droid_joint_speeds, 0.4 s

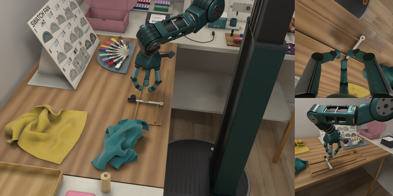R joints -46 -1 87 -30 -113 -50, 286 143 66, 1 2 -100, -2 100 2, 23, tips 0 -19 152, 17 10 152, -17 10 152. Torso joints 834. Base. Camera 196 1151 766, 6 -80 -60, -99 -13 7

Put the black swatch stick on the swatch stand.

[-0.26, 0.15, -0.36, 0.16, 0.01, 0.37, 0.85, 0.000, 0.000, 0.000, 0.000, 0.000, 0.000, 0.000, 0.000, 0.000, 0.000, 0.000, 0.000, 0.000]
